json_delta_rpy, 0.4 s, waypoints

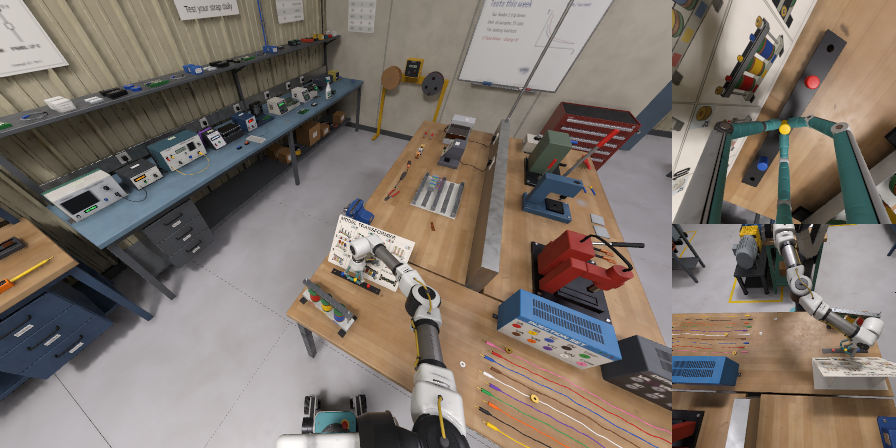R 678 -122 25, 0 0 -100, -86 50 0, 12, tips 0 -11 198, 11 6 199, -11 7 199. Base. Camera 60 -8 1136, 68 -1 -73, -2 -100 0

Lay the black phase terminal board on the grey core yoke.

{"arm": {"position": {"x": -10.0, "y": 10.1, "z": 67.1}, "rotation": {"roll": -0.2, "pitch": 0.0, "yaw": 12.6}, "grip": 0.00, "thumb": {"thumb_x": 0.0, "thumb_y": 14.0, "thumb_z": -5.0}, "index": {"index_x": -20.0, "index_y": -11.0, "index_z": -9.0}, "middle": {"middle_x": 20.0, "middle_y": -12.0, "middle_z": -9.0}}, "base": {"forward": 0.0, "left": 0.5, "turn_left": 0.0}}
